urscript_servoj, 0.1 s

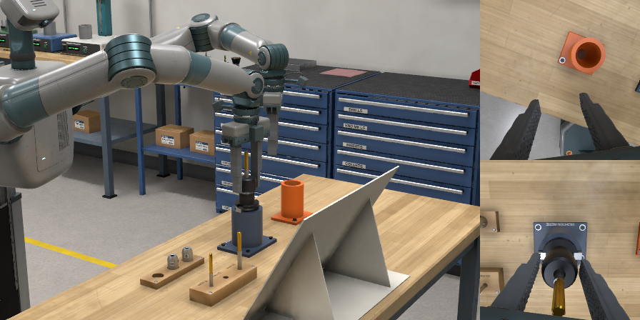R joints 115 5 -120 78 -58 72 88, 651 24 166, 0 -1 -100, 45 89 -1, 57. L joints 116 42 -116 91 -71 82 -127, 651 304 188, 0 0 -100, 18 -98 0, 58. Torso joints 713. Camera 1177 -1826 792, -27 92 -28, 96 28 -1
servoj([2.0123, 0.0860, -2.0857, 1.3634, -1.0167, 1.2515, 1.5341]) # right
rq_move(140) # right
servoj([2.0312, 0.7412, -2.0319, 1.5865, -1.2375, 1.4307, -2.2158]) # left
rq_move(140) # left
set_torso([0.713])

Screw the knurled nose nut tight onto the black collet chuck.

servoj([1.9569, 0.1175, -1.9901, 1.3641, -1.1042, 1.3125, 0.9575]) # right
servoj([2.0310, 0.7405, -2.0319, 1.5856, -1.2372, 1.4308, -2.2161]) # left
